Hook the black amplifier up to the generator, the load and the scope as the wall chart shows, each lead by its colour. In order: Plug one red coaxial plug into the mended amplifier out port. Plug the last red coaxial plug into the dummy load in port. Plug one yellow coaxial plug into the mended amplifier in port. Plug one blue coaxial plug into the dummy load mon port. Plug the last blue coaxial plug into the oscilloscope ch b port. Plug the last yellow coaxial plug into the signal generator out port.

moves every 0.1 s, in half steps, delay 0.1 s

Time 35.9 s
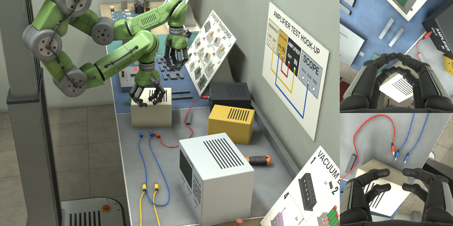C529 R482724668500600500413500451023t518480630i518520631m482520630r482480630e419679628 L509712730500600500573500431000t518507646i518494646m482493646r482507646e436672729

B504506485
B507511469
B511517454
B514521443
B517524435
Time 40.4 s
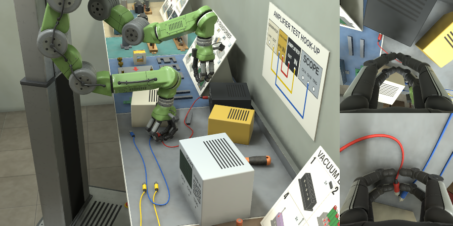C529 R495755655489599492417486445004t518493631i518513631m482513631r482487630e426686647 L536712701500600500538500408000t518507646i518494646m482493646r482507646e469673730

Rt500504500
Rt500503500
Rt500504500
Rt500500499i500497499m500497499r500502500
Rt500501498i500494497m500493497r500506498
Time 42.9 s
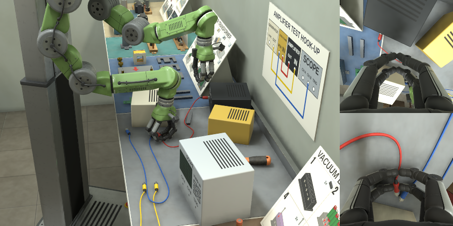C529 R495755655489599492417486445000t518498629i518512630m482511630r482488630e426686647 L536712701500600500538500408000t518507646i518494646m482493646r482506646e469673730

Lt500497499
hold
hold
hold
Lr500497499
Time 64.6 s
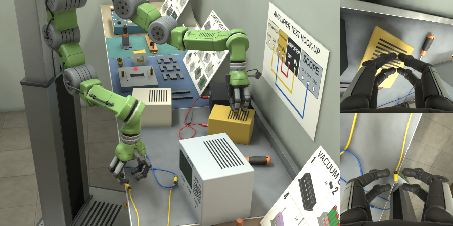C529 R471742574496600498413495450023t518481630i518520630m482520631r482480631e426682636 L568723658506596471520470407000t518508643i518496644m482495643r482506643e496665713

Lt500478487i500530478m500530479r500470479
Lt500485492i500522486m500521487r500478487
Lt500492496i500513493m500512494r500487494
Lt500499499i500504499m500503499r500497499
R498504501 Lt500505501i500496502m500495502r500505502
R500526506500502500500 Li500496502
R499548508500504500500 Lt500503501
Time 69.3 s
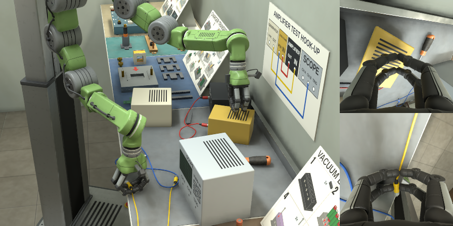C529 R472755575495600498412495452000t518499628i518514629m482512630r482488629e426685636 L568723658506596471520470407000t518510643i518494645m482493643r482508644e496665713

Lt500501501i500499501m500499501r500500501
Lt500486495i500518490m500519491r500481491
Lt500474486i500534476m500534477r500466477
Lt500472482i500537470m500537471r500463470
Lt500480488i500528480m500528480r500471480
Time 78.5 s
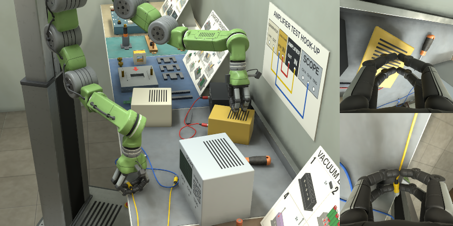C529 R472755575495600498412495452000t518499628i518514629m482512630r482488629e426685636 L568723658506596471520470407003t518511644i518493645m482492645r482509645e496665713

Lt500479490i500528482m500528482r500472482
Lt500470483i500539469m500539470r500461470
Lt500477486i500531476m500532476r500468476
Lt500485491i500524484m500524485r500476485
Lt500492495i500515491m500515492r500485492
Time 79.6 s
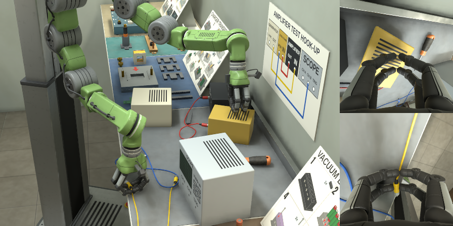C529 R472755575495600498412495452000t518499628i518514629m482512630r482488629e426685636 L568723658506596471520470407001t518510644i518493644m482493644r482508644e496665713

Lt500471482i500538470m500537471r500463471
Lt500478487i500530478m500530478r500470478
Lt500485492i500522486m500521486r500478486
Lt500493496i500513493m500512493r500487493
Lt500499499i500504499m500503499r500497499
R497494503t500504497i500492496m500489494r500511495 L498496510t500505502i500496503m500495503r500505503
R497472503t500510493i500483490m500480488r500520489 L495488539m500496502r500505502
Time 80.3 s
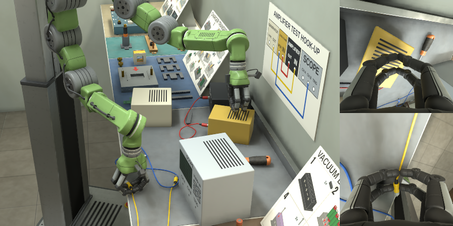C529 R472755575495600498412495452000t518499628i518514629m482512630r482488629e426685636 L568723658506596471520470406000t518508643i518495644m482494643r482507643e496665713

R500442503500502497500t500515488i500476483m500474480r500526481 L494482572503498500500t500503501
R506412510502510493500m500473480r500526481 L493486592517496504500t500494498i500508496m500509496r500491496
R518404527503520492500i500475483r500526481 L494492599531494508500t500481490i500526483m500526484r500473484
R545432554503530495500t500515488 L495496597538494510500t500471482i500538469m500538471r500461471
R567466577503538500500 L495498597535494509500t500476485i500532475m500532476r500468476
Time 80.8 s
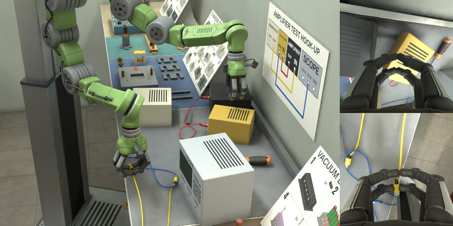C529 R477736581501600499406500465000t518500629i518514629m482511629r482489628e425681639 L566720682503599489524489404000t518506643i518497643m482496642r482505642e494666719

R576488590501544502500i500475482 L495500606514492504500t500484491i500524484m500524485r500476485
R577496594500550500500r500527482 L493502613490492498500t500491495i500515491m500515492r500485492
R577498597502554499500 L490502610479494494500t500498498i500506497m500506497r500494497
R577498597502556499500 L491504599479496494500t500505501i500496502m500496502r500504502
R576498596502560499500t500516487m500472480 L494510575489498496500i500496502m500496502r500504502
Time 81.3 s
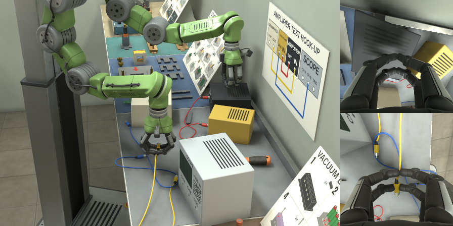C529 R498734606499600499401499511000t518500629i518514629m482511629r482490629e430683640 L565721709505598483530483406000t518508643i518496644m482494643r482507643e487673733

R577500594502562499500r500527481 L497514548t500503501i500496502
R578500594502564499500 L499510523500500500500t500494498i500508496m500508496r500492496
R572502597502564499500i500474481 Lt500481490i500526483m500526484r500474484
R556500606502564499500 Lt500471482i500538469m500538470r500462471
R536496617502564499500 Lt500477486i500532476m500532476r500468477
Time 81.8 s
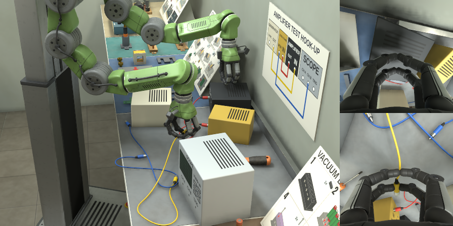C529 R517735633499600499424500565000t518501629i518514630m482511630r482490629e442684643 L565723716506598482530481406000t518506642i518497643m482496642r482505642e485675736

R519496622500562497500r500527480 Lt500484491i500524485m500524485r500476485
R511498621500560497500 Lt500491495i500515492m500515492r500485492
R508500621502556499500 Lt500498499i500506498m500506498r500494498
R508500621503554500500 Lt500505502i500496502m500496502r500504502
R508500621503550500500 Lm500496502r500504502
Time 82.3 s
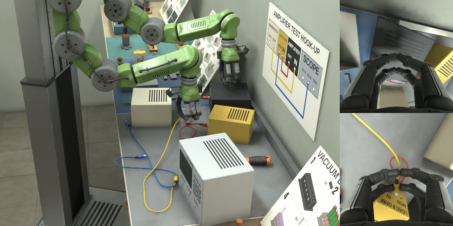C529 R521734666499600499469501595000t518501629i518514630m482511630r482490629e446684652 L565723716506598482530481406000t518508643i518496644m482494643r482507643e485675736

R508498621502544499500
R508498621504538499500 Lt500494497i500508496m500509496r500492496
R508504618507532499500 Lt500481490i500526484m500526484r500474484
R515522599516518500500 Lt500471482i500538470m500538470r500462471
R522542574524506500500 Lt500476486i500532476m500532476r500467477
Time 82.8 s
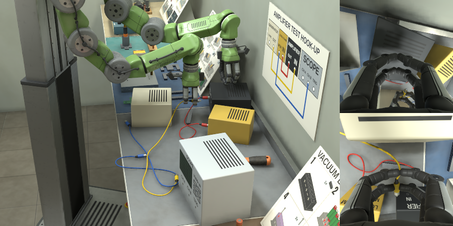C529 R524737697499600504500496600000t518501629i518514630m482511630r482490629e454681663 L565723716506598482530481406000t518507643i518497643m482496642r482505642e485675736

R524550540518502500500 Lt500484490i500524484m500524484r500476485
R522544513509500498500 Lt500491494i500515491m500515491r500485492
R511526501 Lt500498498i500506497m500506497r500494497
Lt500505501i500496502m500496502r500504502
Li500495502r500505502
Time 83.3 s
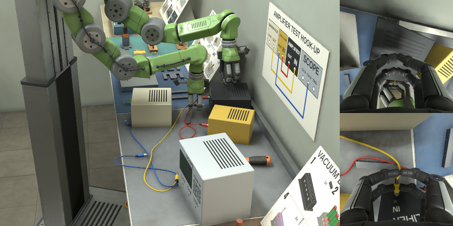C529 R529746703499599512501488599000t518501629i518514630m482511630r482490629e458680664 L565723716506598482530481406000t518509643i518496643m482494643r482506643e485675736

Lt500503501i500496502
Lt500494498i500508496m500509496r500492496
Lt500480491i500526484m500526484r500474485
R499500496 L500500497t500471482i500538470m500538470r500461471
R499500493 Lt500477486i500532476m500532476r500467477
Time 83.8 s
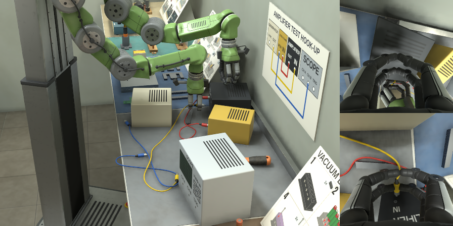C529 R529746703500599512500488599000t518501629i518514630m482511630r482490629e458681664 L565723716506598482530481406000t518506643i518496643m482496642r482505642e486675736

L497498497t500484491i500524484m500524485r500476485
Lt500491495i500515491m500515491r500485492
R497498500 Lt500498499i500506498m500506498r500494498
Lt500505502i500496502m500496502r500504502
Li500496502r500505502
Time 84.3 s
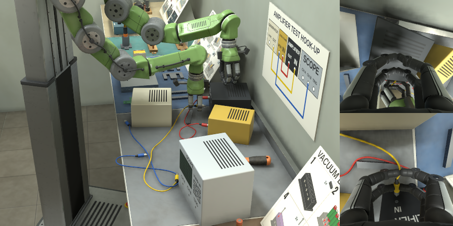C529 R529746702500599512500488599000t518501629i518514630m482511630r482490629e458681664 L565723716506598482530481406000t518508643i518495644m482494644r482506643e486675736

Lm500497501
Lt500494497i500508496m500509496r500492496
Lt500481490i500526484m500526484r500474484
Lt500471482i500538470m500538471r500461471
Lt500478487i500531478m500531478r500469479
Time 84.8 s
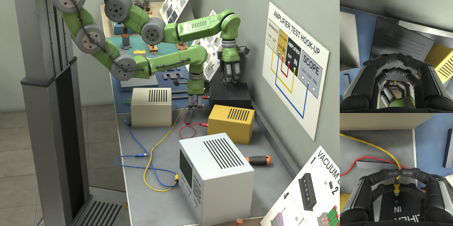C529 R529746702500599512500488599000t518501629i518514630m482511630r482490629e458681664 L565723716506598482530481406000t518506643i518497643m482496642r482505642e486675736

Lt500485492i500522486m500522486r500477487
Lt500492496i500514493m500514493r500487494
Lt500499499i500504498m500504498r500496498
Lt500505501i500496502m500496502r500504502
Li500496502
hold
Lt500494498i500508496m500509496r500491496
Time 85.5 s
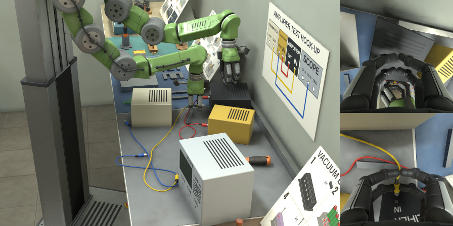C529 R529746702500599512500488599000t518501629i518514630m482511630r482490629e458681664 L565723716506598482530481406002t518511644i518493645m482492644r482509644e486675736

Lt500481490i500526483m500526484r500474484
Lt500471482i500538469m500538470r500462470
Lt500475484i500534473m500534473r500465474
Lt500482489i500526482m500526482r500474482
Lt500489494i500518490m500518490r500482490
Lt500496498i500509496m500509496r500491496
Lt500503501i500499501m500499501r500501501
Lt500505501i500496502m500496502r500504502
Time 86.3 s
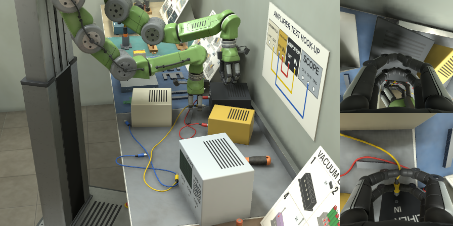C529 R529746702500599512500488599000t518501629i518514630m482511630r482490629e458681664 L565723716506598482530481406000t518507643i518496643m482495643r482506643e486675736

Lt500504501i500496502m500496501
hold
Lt500488495i500515492m500516492r500484492
Lt500476487i500532478m500532479r500468479
R500498500 Lt500471482i500537470m500537471r500463471
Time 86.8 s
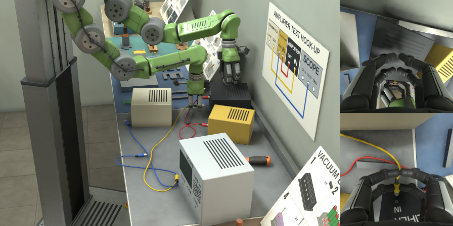C529 R529746702500599512500488599000t518501629i518514630m482511630r482490629e458681664 L565723716506598482530481406000t518508643i518496643m482495643r482506643e486675736

R509498498500498503500 Lt500480488i500528480m500528480r500472480
R516498494500496506500 Lt500487493i500520488m500519488r500481488
R517498495 Lt500495497i500511494m500510495r500490495
R514498498 L499502498t500501500i500501500m500501500r500499500
R511498498 L497512500t500505502i500496502m500495502r500504502
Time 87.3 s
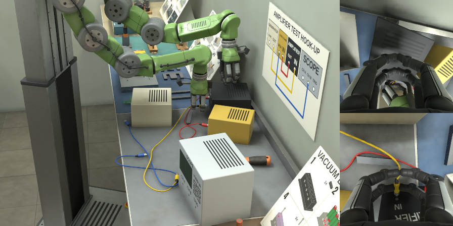C529 R532746702497599512499488599000t518501629i518514630m482511630r482490629e463677665 L565723716506598482530481406000t518507643i518496643m482495642r482506643e486675736

R514496498 L496524498r500504502
R514496498 L496530498r500503501
R520492498 L497528500t500488494i500517491m500517491r500483491
R523490499 L497520500t500475486i500532478m500533478r500467477
R526490499 L496516495t500472482i500535472m500536473r500463471
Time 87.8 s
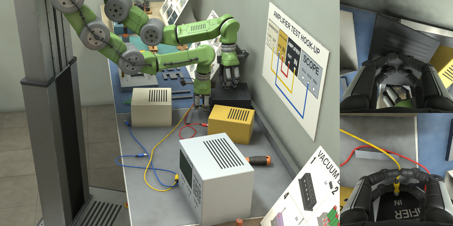C529 R535746702497599512499488599000t518501629i518514630m482511630r482489629e467675666 L565728717507598482530481406000t518508643i518497642m482495642r482507643e485676737

R526494499m500472479 Lt500480488i500526482m500526482r500472481
Lt500475483i500534474m500533475r500465474
Lt500474483m500534475r500464474
R513494499 L497506497t500474484i500535474m500535475
R504496499 L500482497t500473484r500463474
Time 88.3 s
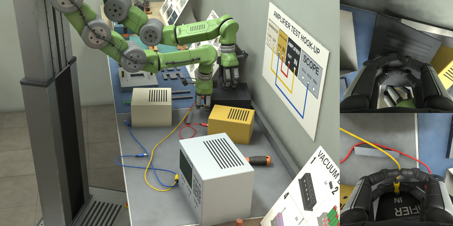C529 R536746702496599512499488599000t518501629i518514630m482511630r482489629e468674666 L565729716507598482530481407000t519506643i518497642m482497641r482506642e485676736

R497496500 L500460497i500536474m500536475
R497496500 L502464499t500473483m500536474r500461473
Lt500473483i500537473r500461472
Lt500472482i500538471
Li500538471m500537472r500460470
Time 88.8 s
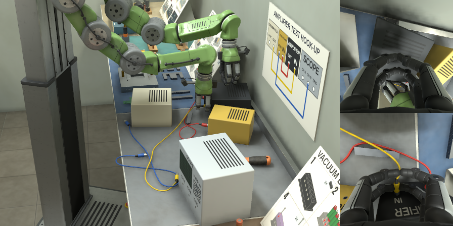C529 R536746702497599512499488599000t518501629i518514630m482511630r482489629e466675666 L565723716506598482530481406000t519506644i518497643m482497643r482506644e486675736

Li500538471
R499498498 Lt500471482m500538472r500460470
Lt500478487i500531479m500530479r500467478
Lt500484491i500523486m500522486r500475485
Lt500491495i500514493m500513493r500484492
Lt500498498i500504498m500503498r500494497
Lt500502500i500499501m500498501r500500499
Li500498501m500499500
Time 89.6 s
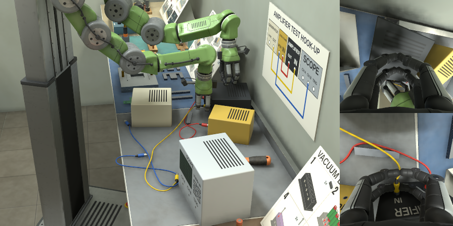C529 R536746702497599512499488599000t518501629i518514630m482511630r482489629e466675666 L565723716506598482530481406000t519508645i518496644m482495644r482507645e486675736

R496498498
R494498500 Lr500499500
R493498501 Lt500487493i500518489m500518489r500482490
L496496498t500476485i500532476m500532476r500468477
Lt500473481i500536470m500537470r500463470
Lt500480487i500528480m500528480r500471480
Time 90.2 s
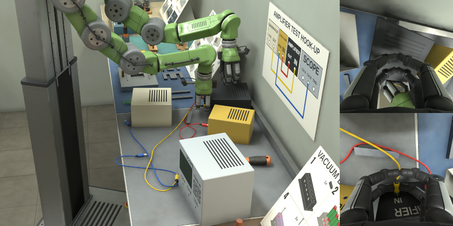C529 R536746702497599512499488599000t518501629i518514630m482511630r482489629e466675665 L565723716506598482530481406000t519507644i518497643m482496643r482505643e485675736

Lt500487492i500519488m500520488r500480488
Lt500494496i500510494m500511494r500489494
Lt500501500i500501500m500501500r500499500
R493498498 Lt500504501i500495502m500496501r500504501
Lm500496501r500504501
Lm500497501
Lt500488494i500516491m500517491r500483491
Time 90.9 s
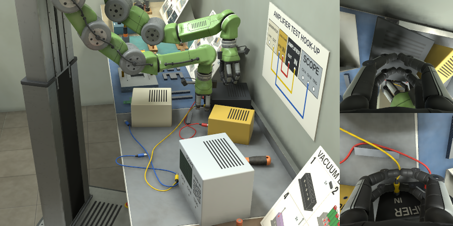C529 R536746702497599512499488599000t518501629i518514630m482511630r482489629e466675665 L565723716506598482530481406002t519511644i518493645m482492644r482509644e485675736

Lt500475486i500533477m500533478r500467478
Lt500472482i500536470m500537471r500463471
Lt500481489i500527481m500527481r500472481
Lt500488493i500519489m500519489r500480489
Lt500495497i500510495m500510495r500490495
Lt500502500i500500501m500500501r500499500
Lt500505502i500495503m500495502r500504502
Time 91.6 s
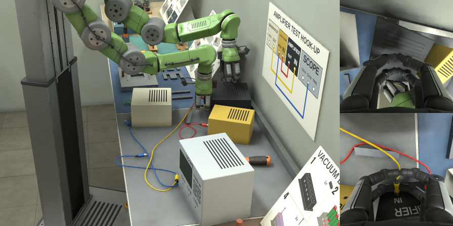C529 R536746702497599512499488599000t518501629i518514630m482511630r482489629e466675665 L565723716506598482530481406000t519508643i518497643m482495643r482506643e485675736

Lr500504502
hold
Lt500490495i500514492m500514493r500486493
Lt500477487i500531479m500530480r500469480
Lt500471482i500538470m500538471r500462471
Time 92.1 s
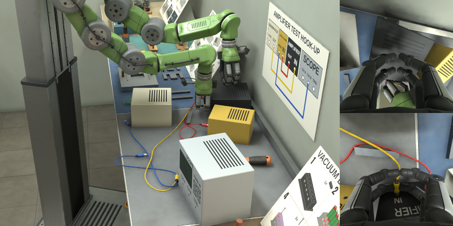C529 R536746702497599512499488599000t518501629i518514630m482511630r482489629e466675665 L565723716506598482530481406000t519508643i518496643m482495643r482506643e485675736

Lt500477486i500531477m500532477r500468477
Lt500484491i500523485m500523485r500476485
Lt500491495i500515492m500515492r500485492
Lt500498499i500505498m500505498r500494498
Lt500505501i500495502m500495502r500504502
Lt500505501i500495502r500504502
hold
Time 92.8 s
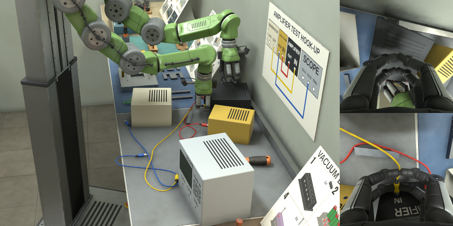C529 R536746702497599512499488599000t518501629i518514630m482511630r482489629e466675665 L565723716506598482530481406000t519509643i518495644m482493643r482507644e485675736

Lt500490496i500513493m500514493r500487493
Lt500477488i500530480m500530481r500470480
Lt500471482i500538470m500537471r500463471
Lt500477486i500531477m500531477r500469477
Lt499485491i500524484m500522485r500477485
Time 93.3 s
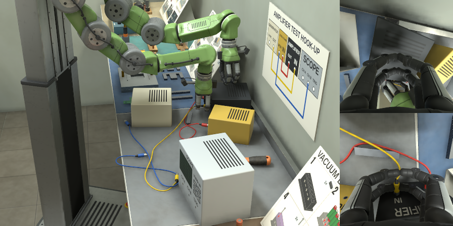C529 R536746702497599512499488599000t518501629i518514630m482511630r482489629e466675665 L565723716506598482530481406000t519506642i518496643m482496641r482506642e485675736

Lt499492495i500515492m500513493r500485492
Lt500498499i500506498m500504498r500495498
Lt500505502i500496503m500495503r500505503
Li500495502r500505502
Lm500496502
Lt500494497i500508496m500508496r500491496
Lt500481490i500526484m500526484r500473484
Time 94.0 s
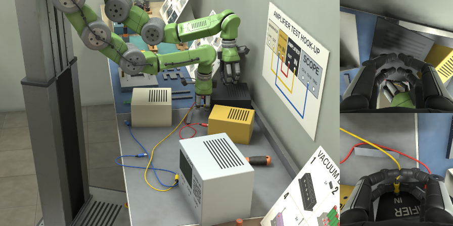C529 R536746702497599512499488599000t518501629i518514630m482511630r482489629e466675665 L565723716506598482530481406003t518511644i518492645m482491644r482510644e485675736

Lt500471482i500539470m500539471r500461471
Lt500476485i500533474m500533475r500467475
Lt500483490i500525483m500525484r500475484
Lt500490494i500517490m500516491r500483491
Lt500497498i500508497m500507497r500492497
Lt500504501i500498501m500497501r500502501
Lt500505501i500495502m500495502r500504502
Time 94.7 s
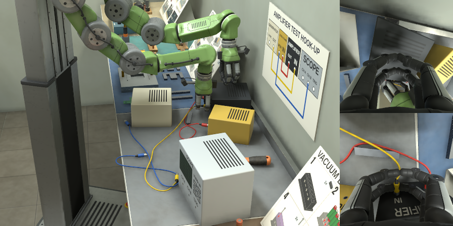C529 R536746702497599512499488599000t518501629i518514630m482511630r482489629e466675665 L565723716506598482530481406000t518507643i518496643m482495643r482506643e485675736

Lt500504501r500504501
Lt500494498i500507497m500507497r500494497
Lt500481490i500526484m500525484r500475484
Lt500471482i500538470m500538470r500462471
Li500535472m500534473r500466473
